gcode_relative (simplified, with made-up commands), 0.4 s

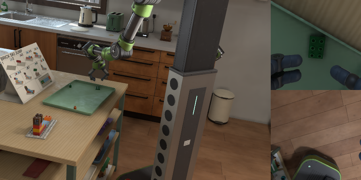R 307 -571 98, 4 -6 -100, -83 -56 0, 126, tips 0 -75 146, 12 74 147, -12 74 147. L 537 216 67, -1 -2 -100, -43 -90 2, 37, tips 0 28 129, 12 -26 131, -12 -27 131. Base. Camera -1173 1130 814, 75 -54 -38, -54 -83 12

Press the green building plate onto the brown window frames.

T2 G91 G1 X-1.7 Y0.2 Z-39.6 A0.0 B0.1 C-0.5 S37.2
